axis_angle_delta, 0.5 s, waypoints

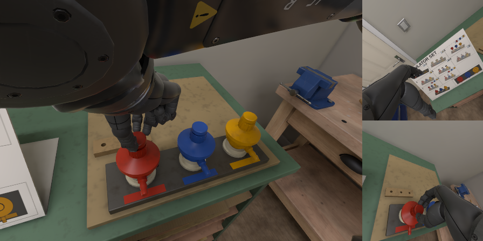R 385 -49 146, 0 0 -100, 85 -53 0, 20, tips 15 28 124, 23 64 125, 6 63 125, -10 41 61, -21 40 55. L 329 402 333, 0 0 -100, -100 0 0, 96, tips 15 12 123, 21 -106 124, 4 -106 125, -13 -107 122, -28 -104 102. Base. Head -22 30. Camera 203 -31 345, 66 -32 -68, -36 -93 9

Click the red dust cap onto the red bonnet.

right position: 0.0 -0.1 0.0; rotation: -0.67 0.70 0.25 0.3; gripper: 0.4; thumb: 0.0 0.7 -0.1; index: -0.1 -0.4 -0.1; middle: 0.0 -0.3 -0.1; ring: 0.0 0.0 0.0; little: 0.0 0.0 0.0
left position: 0.0 -0.1 0.0; rotation: 0.94 -0.34 -0.08 0.1
head: 0.1 0.0
